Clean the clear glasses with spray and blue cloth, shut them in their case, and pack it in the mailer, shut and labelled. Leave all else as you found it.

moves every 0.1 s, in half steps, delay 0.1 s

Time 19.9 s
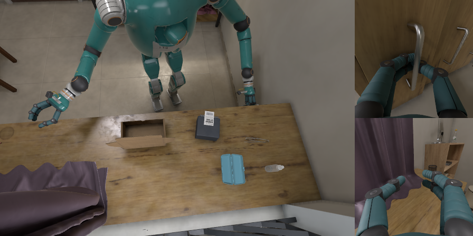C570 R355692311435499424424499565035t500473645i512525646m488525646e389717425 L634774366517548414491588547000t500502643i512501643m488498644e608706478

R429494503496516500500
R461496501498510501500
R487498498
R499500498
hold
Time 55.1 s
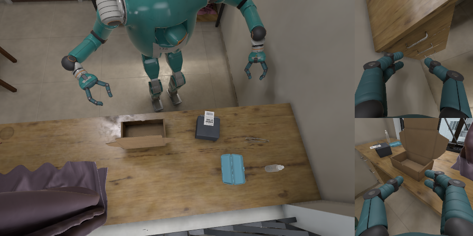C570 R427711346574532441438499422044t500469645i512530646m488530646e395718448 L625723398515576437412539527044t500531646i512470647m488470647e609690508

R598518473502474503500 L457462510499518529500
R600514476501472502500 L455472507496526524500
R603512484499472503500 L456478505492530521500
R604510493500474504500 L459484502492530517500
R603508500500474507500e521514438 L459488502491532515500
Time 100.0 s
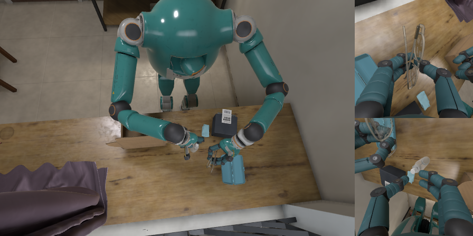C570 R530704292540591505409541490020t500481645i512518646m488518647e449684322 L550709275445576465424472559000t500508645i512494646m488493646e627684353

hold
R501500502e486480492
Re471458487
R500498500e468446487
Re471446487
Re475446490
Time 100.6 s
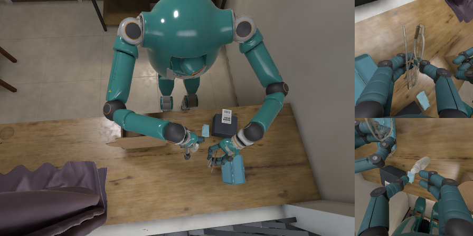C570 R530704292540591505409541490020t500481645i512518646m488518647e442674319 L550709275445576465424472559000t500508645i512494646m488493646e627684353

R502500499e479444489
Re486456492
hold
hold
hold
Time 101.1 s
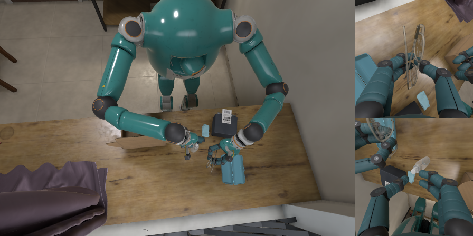C570 R531704292540591505409541490020t500481645i512518646m488518647e439665318 L550709275445576465424472559000t500508645i512494646m488493646e627684352

Rt500501500m500499500
R500504500t500505500i500495500m500494500 L499498494
R501508497 L496498490
R500510496t500505500m500494500 L496498490
R500510496t500501500i500499500m500499500 L496498490
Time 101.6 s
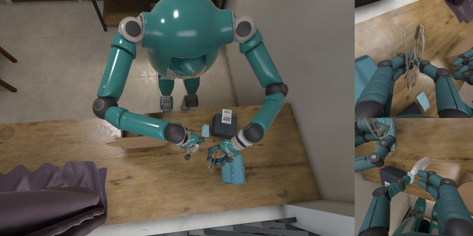C570 R530705292540591505409541490011t500486645i512514647m488513647e440666318 L549708274445576465424472559000t500508645i512494646m488493646e626684351

R502510496t500505498i500496499m500495498 L496498490
R502510496t500501500i500497500m500499500 L498498492
R500510496t500504499i500497499m500496499
R500510496t500507497i500495498m500494498
R501512497t500499500i500501500m500501500 Lm500506498
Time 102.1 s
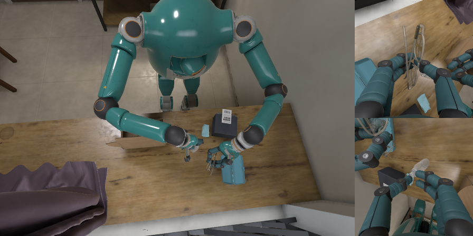C570 R531708291540591505409541490002t500490644i512510646m488509646e440668318 L548708272445576465424472559000t500508645i512494646m488493646e625683350

R502514499t500498501i500501501m500502501
R500520500
R500526500
R497536499t500499501
R497544499t500501501
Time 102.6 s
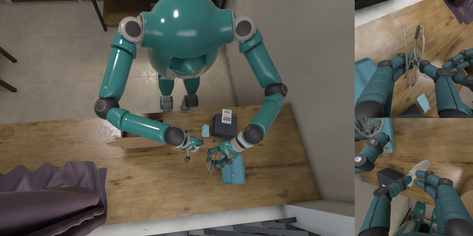C570 R531711290542591504410542489009t500485646i512511647m488511647e440670319 L548708273445576465424472559000t500508645i512494646m488492646e625683350

R496540500
Rt500507499
R494534501t500512498
Rt500515497
Rt500517496
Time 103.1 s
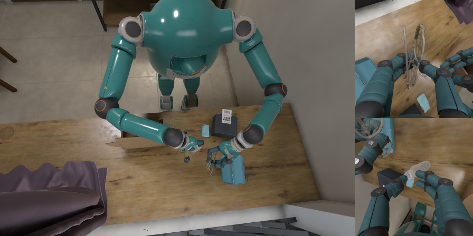C570 R532712290544590504411545489016t500478648i512511647m488511647e439671319 L548708273445576465424472559000t500508645i512494646m488492646e625684350

Rt500519495
Rt500520495 L501498495
Rt500520494
Rt500519494 L501498495
Rt500517494
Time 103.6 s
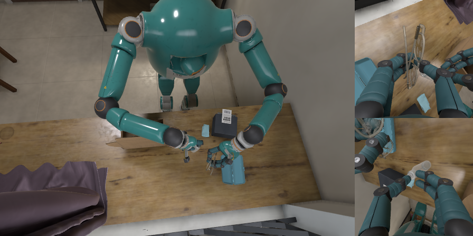C570 R531711290545589504411545489005t500489645i512511647m488511647e439671319 L549708272445576465424472559000t500508645i512494646m488492646e625683350

L500500496
Rt500509498
hold
R493532500t500506499
R493520500t500506500
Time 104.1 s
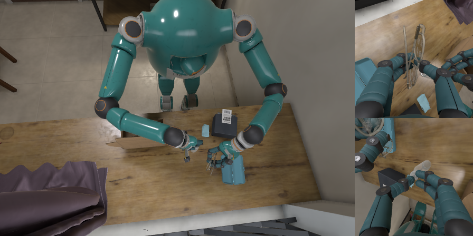C570 R532711291544590504411544489001t500493644i512511647m488511647e440670319 L548708272445576465424472559000t500508645i512494646m488492646e625683350

R496506500t500505500 L506500506
R497494502t500504500 L516498523
Rt500503499 L517500525
R498514501t500501499 L510500513
R498528501t500498500
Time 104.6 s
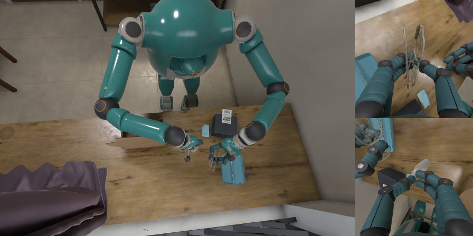C570 R531709291541591504410542490000t500494644i512511647m488511647e440669318 L551707276445576465424472559000t500508645i512494646m488492646e628684353

R496538500t500498500
R497540502t500499500
R497536502t500499501
R498526501t500499501
R498514501
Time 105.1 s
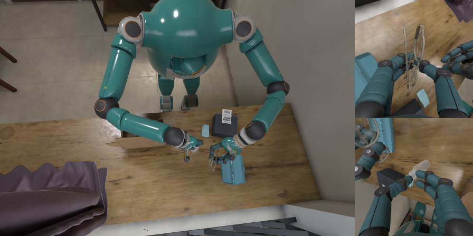C570 R531711291543590504410543489006t500488645i512511647m488511647e440670319 L551708276445576465424472559000t500508645i512494646m488492646e628684353

R497504502e502488496 L505512504
R497494502t500503500 L512530516
R501492502 L517544525
R503492501 L518546526
R500504500t500499500 L515536521
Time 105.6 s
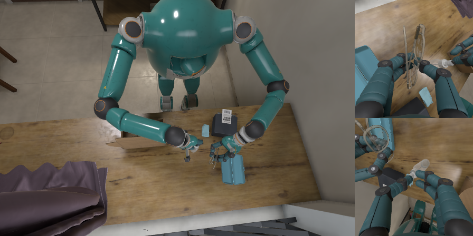C570 R531709291541591505409541490005t500489645i512511647m488511647e440668318 L555716281445576465424472559000t500508645i512494646m488492646e632688359

R498518501 L506518510
R500528500
R497534499
R497538499
R497534499
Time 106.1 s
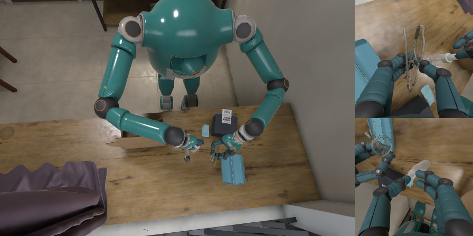C570 R531711291543590504410543489011t500483646i512511647m488511647e440669319 L555718282445576465424472559000t500508645i512494646m488492646e633689361

R497524502t500506499
R494512501t500509499
R496500500t500510498 L506500506
R498492501t500511498 L516498523
Rt500508498 L518500526t500492496i500502499m500507497
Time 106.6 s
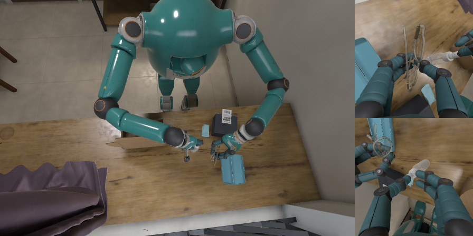C570 R531710291541591505410542490005t500489645i512511647m488511647e440669318 L557718284445576465424472559000t500508645i512494646m488492646e635689363

R501510502
R500524500t500498500
R497536499t500497501
R497540499t500496501
R498536501
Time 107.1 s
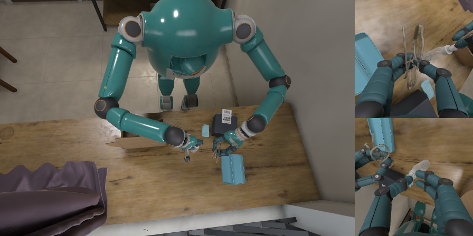C570 R531711291542590504410543489007t500487645i512511647m488511647e440670319 L558718286445576465424472559000t500508644i512493646m488492646e636689365

hold
Rt500505500
Rt500508499
Rt500510499
Rt500513498
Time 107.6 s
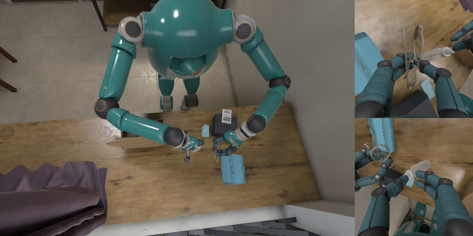C570 R532711291543590504411544490014t500480647i512511647m488511647e439670319 L558718286445576465424472559000t500508644i512493646m488492646e636689365

Rt500514497
Rt500515496
Rt500515496 L502502499
R494530501t500515496
Rt500513496
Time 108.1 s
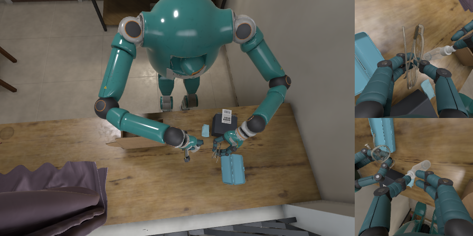C570 R532711291544590504411544489006t500488645i512511647m488511647e439670319 L558718287445576465424472559000t500508644i512493646m488492646e636689365

hold
hold
R497518499t500505499 L510480501493496497500
R497504499t500503500 L519454505486492497500
R497496499t500502500 L525434510481488495500
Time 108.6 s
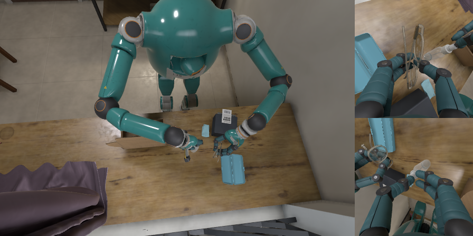C570 R531710291542591505410542490001t500493644i512511647m488511647e440669318 L560713287447574459422476558000t500508644i512493646m488492646e638687367

R500486500t500501500 L530426515479486492500
R500470500t500500501 L533422515477484493500e534460526
R500460504498498501500t500492502i500502500m500503500 L531422516477484493500
R496476524495484503500t500483502i500511500m500512500 L528430516480486494500
R494492541493472507500t500477501i500517500m500518500 L526440512482488494500
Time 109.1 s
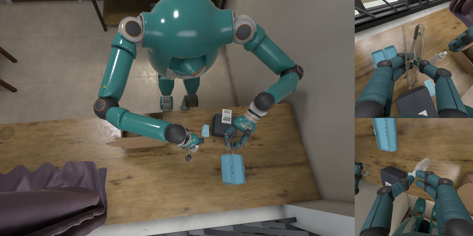C570 R531703293540592505410540484009t500488646i512514647m488513647e440665317 L569692291459567437413493549000t500508644i512493646m488492646e647677373

R492502549493466507500 L522452510485490495500
R494502551493464507500i500510500e494490501 L516462507488492496500
R492502552491464508500 L509478504493496497500
R494502551491466508500
R495506550493466507500
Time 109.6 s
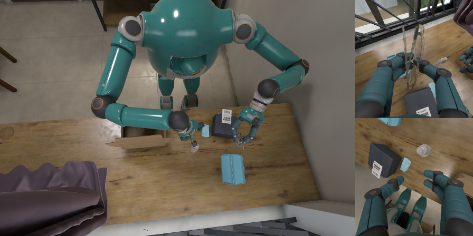C570 R529703307531595509418531452042t500470646i512529647m488529647e439663317 L573683292466562429410500544000t500508644i512493646m488492646e649673376

R499506545493464507500
R504508537493464507500
R508512533491466505500 Lt500494497i500504499
R514518527491466505500
R520522521491464508500
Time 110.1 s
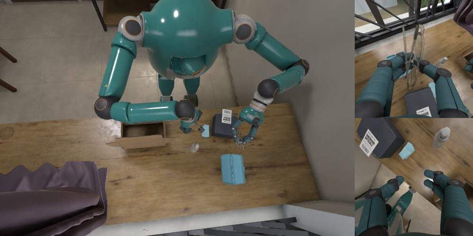C570 R530706317522597510437521425042t500470646i512529647m488529647e444663316 L573683292465562429410500544000t500508644i512493646m488493646e649673376

R527524514491464508500
R531528509493466507500
R535532504493466507500
R538534500490466506500
R538536498490466506500
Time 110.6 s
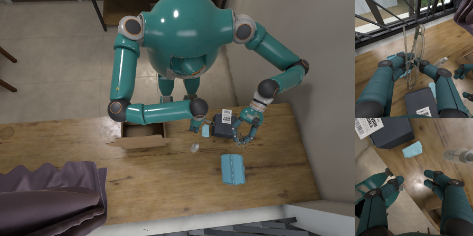C570 R538714319512599507465511407042t500470646i512529647m488529647e458664315 L573683292465562430410500544000t500508644i512494646m488493646e649673376

R538536498491466505500
R538534498491466505500
R537530499491468505500
R523518500495480503500
R507508500
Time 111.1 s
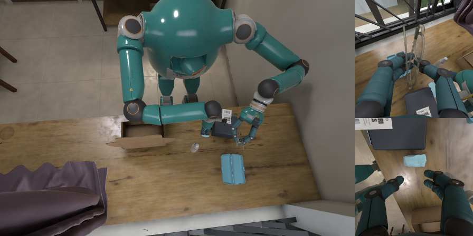C570 R548722319505600502493503400042t500470646i512529647m488529647e470666316 L573683292465562430410500544000t500508644i512494646m488493646e649673376

hold
hold
hold
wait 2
L499500503
hold
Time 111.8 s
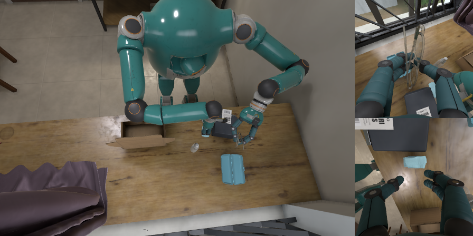C570 R548722319505600502493503400042t500470646i512529647m488529647e470666316 L573683292465562430410500544000t500508644i512494646m488493646e649673376

hold
hold
R508524498500508500500t500505500i500495500m500495500
R517548497500516500500
R521560496500518500500t500506500i500495500m500495500e519526507 L500502500
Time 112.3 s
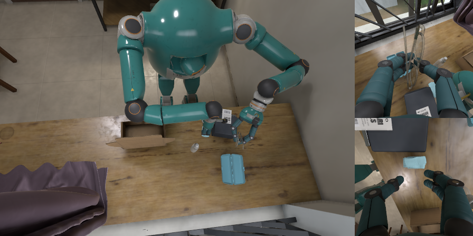C570 R549726318505600502488503401038t500472646i512527647m488527647e472669317 L573683293465562430410500544000t500508644i512494646m488493646e649673376

R518560496500518500500t500503499m500497499
R512554497500512500500t500509497i500493498m500493498
R506546499499506498500t500503499i500498499m500498499
R502536499t500506499i500496499m500496499
R500526500t500496502i500502501m500502501
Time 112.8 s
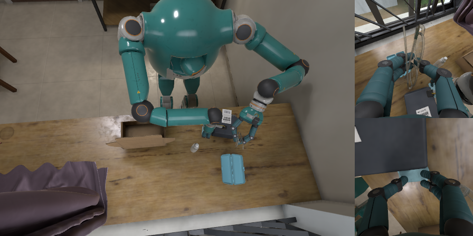C570 R552740318506600501477503403024t500480644i512521645m488521645e474675319 L573683293465562430410500544000t500508644i512494646m488493646e649674376

R500514500500500500500
hold
Rt500496501i500504503m500503502
Ri500505503
Rt500496501m500504502
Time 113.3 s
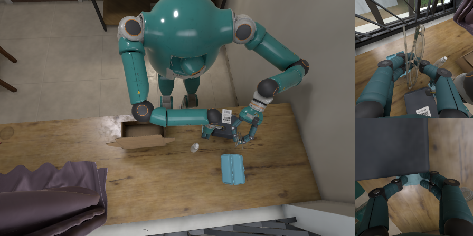C570 R552742318506600501477502403025t500478645i512519645m488520646e475676319 L573683293465562430410500544000t500508644i512494646m488493646e649674376

R498508501i500506503
R500506500t500503500i500499502m500498501
Rt500505500i500497501m500496501
Rt500506499i500496500m500495500
Rt500506500i500496500m500495500
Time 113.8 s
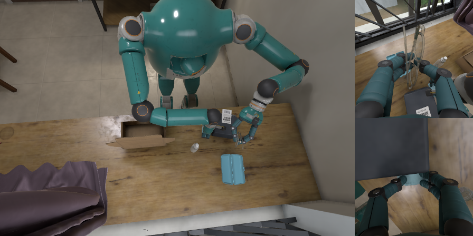C570 R552741317506600500477502403022t500479646i512518646m488518647e475676319 L573683293465562430410500544000t500508644i512494646m488493646e649674376

Rt500506500i500496501m500495500
R499506503m500495500
Rt500506500i500496501m500495500
Rt500506500i500495500m500495500
Rt500506500i500495500m500495500
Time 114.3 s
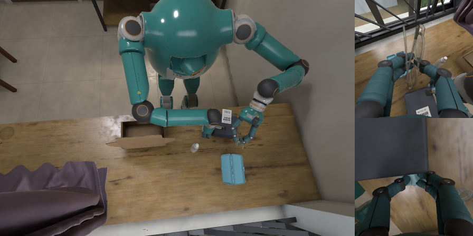C570 R552741317506600501477502403010t500485646i512513647m488512647e475676319 L573683293465562430410500544000t500508644i512494646m488493646e649674376

Rt500506499i500495500m500495500
Rt500502499i500495500m500494500
Ri500495500m500494499
Ri500495500m500494499
Ri500495500m500494500
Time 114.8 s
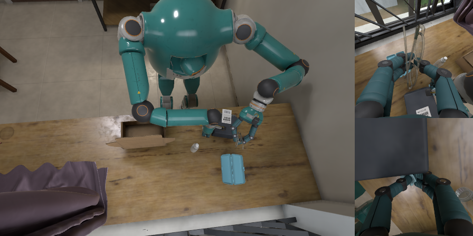C570 R552741317506600501477502403002t500488646i512507647m488506647e475676319 L573683293465562430410500544000t500508644i512494646m488493646e649674376

Ri500495500m500494500
Rt500501500i500495500
Rt500505498i500497498m500496498
Rt500514494i500491495m500490495
Rt500521489i500486492m500485491
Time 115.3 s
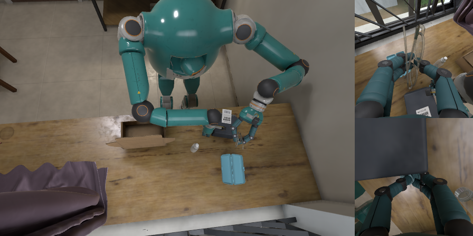C570 R552741317506600501477502403000t500488645i512503646m488502647e475676319 L573683293465562430410500544000t500508644i512494646m488493646e649674376

Rt500522489i500484492m500483491
hold
Rm500484491
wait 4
Lt500494498i500504498
hold
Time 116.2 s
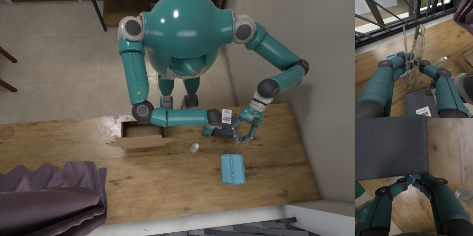C570 R552741317506600501477502403000t500490645i512503646m488502646e475676319 L573683293465562430410500544000t500508644i512494646m488493646e649674376

hold
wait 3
R498504501
R498492501
R498474501
R500452500
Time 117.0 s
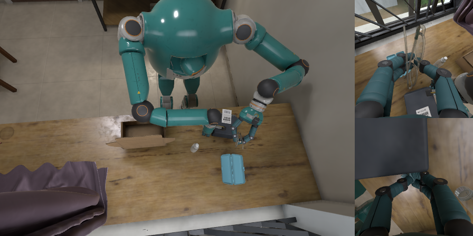C570 R552739318506600501477503403000t500490645i512503646m488502646e474675319 L573683293465562430410500544000t500508645i512494646m488493646e649674376

R498438501
R498438501
R500446500
R500468500e502476496
Re501486497
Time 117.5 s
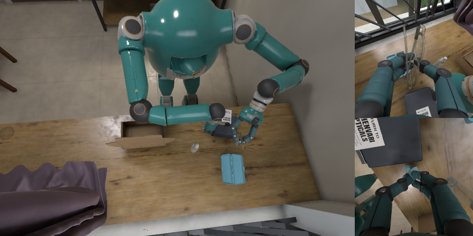C570 R552725318506600501477502403000t500490645i512503646m488502646e474667317 L573683293465562430410500544000t500508645i512494646m488493646e649673376

hold
hold
hold
hold
hold
hold
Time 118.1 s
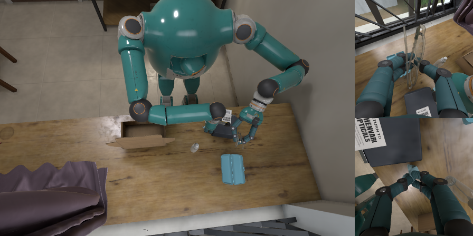C570 R552725318506600501477503403000t500490645i512503646m488502646e474667316 L573683293465562430410500544000t500508645i512494646m488493646e649674376

R494486494501508490500 L491504505506502513500
R487470487503518477500 L484510512511504526500
R482464483502522473500 L481512514516506530500
R482466485502520473500 L480510512516506530500
R483466484502520473500 L481510514516506530500
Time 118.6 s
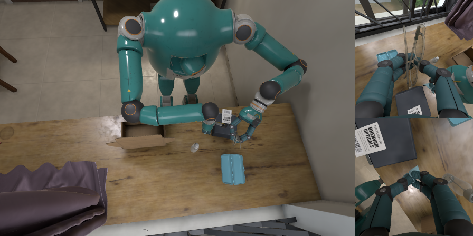C570 R550718315522598501466508406000t500490645i512503646m488502646e461668316 L569685295452561437414480546000t500508645i512494646m488493646e649678379

R483466484502520473500 L481512514516506530500
R483464484502522473500 L481510514516504530500
R484466486503522475500 L479510515516504530500
R484468486503520475500 L481512514513506529500
R483468484500520474500 L481510511512506528500
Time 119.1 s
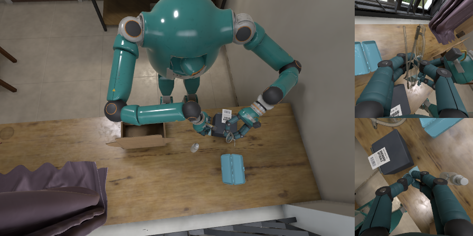C570 R546708311546589496451521415000t500490645i512503646m488502646e445672318 L563687299433552448426449545000t500508645i512494646m488493646e648686383

R484466486500520474500 L488506507509502518500
R484466486502520473500
R483468487502520473500e451512520
R483468484502522473500
R484466486502522473500
